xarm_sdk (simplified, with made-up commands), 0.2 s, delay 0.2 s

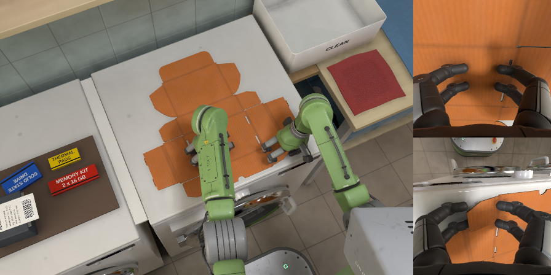R 441 -144 8, 0 25 -97, 0 97 25, 45, tips 18 -30 130, 18 30 131, -18 30 131, -18 -30 131. L 527 52 0, 1 -1 -100, 0 100 -1, 44, tips 18 30 130, 18 -30 130, -18 -31 130, -18 30 130. Base. Camera 118 247 1274, 34 -15 -93, -40 -91 0
right.set_servo_cartesian([441.1, -144.2, 7.8, 165.4, -0.2, 180.0])
right.set_gripper_position(302)
right.move_thumb(18.4, -30.3, 130.4)
right.move_index(18.4, 30.5, 130.7)
right.move_middle(-18.4, 30.5, 130.7)
right.move_ring(-18.4, -30.2, 130.6)
left.set_servo_cartesian([527.4, 51.8, 0.4, -179.5, 0.5, 180.0])
left.set_gripper_position(300)
left.move_thumb(18.0, 30.2, 130.4)
left.move_index(18.4, -30.3, 130.3)
left.move_middle(-18.4, -30.8, 130.4)
left.move_ring(-18.4, 30.1, 130.1)
base.move(0.0, 0.0, 0.0)

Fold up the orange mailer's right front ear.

right.set_servo_cartesian([443.2, -119.1, 23.4, 167.6, -0.3, 180.0])
right.move_thumb(18.4, -30.1, 130.9)
right.move_index(18.4, 30.7, 130.8)
right.move_middle(-18.4, 30.7, 130.8)
right.move_ring(-18.4, -29.5, 129.9)
left.set_servo_cartesian([525.3, 52.1, -15.2, -179.1, -0.1, 180.1])
left.set_gripper_position(329)
left.move_thumb(17.5, 30.5, 133.4)
left.move_index(18.4, -34.1, 133.3)
left.move_middle(-18.4, -33.1, 131.5)
left.move_ring(-18.4, 37.6, 134.1)
base.move(-0.2, 0.1, 0.0)
